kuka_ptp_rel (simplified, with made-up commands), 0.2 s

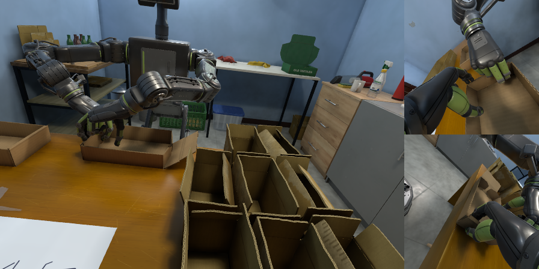R joints 87 42 -88 87 115 -58 -53, 523 -113 25, 10 5 -99, 4 100 6, 5, tips 16 40 124, 23 59 124, 7 59 125, -10 43 56, -22 41 51. L joints 79 5 -61 45 100 -68 -52, 607 -68 65, 3 -22 -97, -12 97 -23, 70, tips 15 -4 125, 24 -89 126, 6 -89 125, -10 -40 66, -21 -39 59. Torso joints 235. Base. Camera 1134 191 384, -89 5 -46, 0 99 11

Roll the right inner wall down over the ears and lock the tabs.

R: PTP_REL {A1 -0.01, A2 -1.84, A3 -0.69, A4 -3.91, A5 2.70, A6 -2.81, A7 -1.18}
R: GRIP(0.0)
R: SET_thumb({thumb_x 0.0, thumb_y 1.5, thumb_z -0.5})
R: SET_index({index_x -0.2, index_y -1.1, index_z -0.4})
R: SET_middle({middle_x -0.5, middle_y -1.0, middle_z 0.0})
L: PTP_REL {A1 -0.47, A2 -0.01, A3 0.04, A4 -0.25, A5 -0.09, A6 0.17, A7 -0.52}
L: GRIP(69.9)
SET_torso({t1 -2.0})
